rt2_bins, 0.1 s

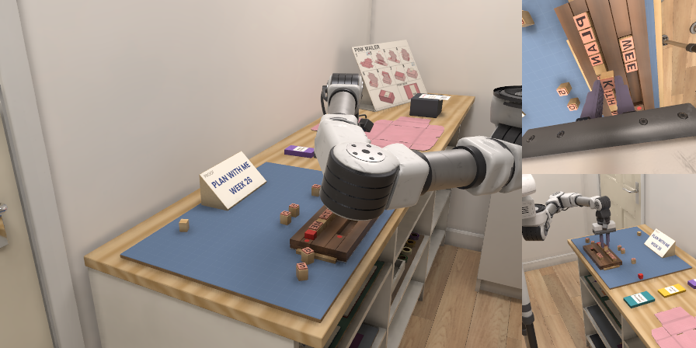R 580 -39 87, 1 0 -100, -100 10 -1, 19. Base. Camera 286 883 498, 44 -82 -36, -89 -46 -2

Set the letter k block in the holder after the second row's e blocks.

0 120 132 126 129 128 132 255 128 128 128
